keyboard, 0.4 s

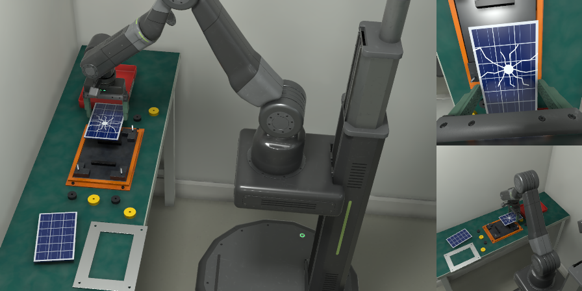R -275 1298 1536, 1 100 -1, -100 1 8, 98. Base. Camera 1376, 3 68 74, 100 -4 0

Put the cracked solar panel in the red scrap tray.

> a10 w108 x5
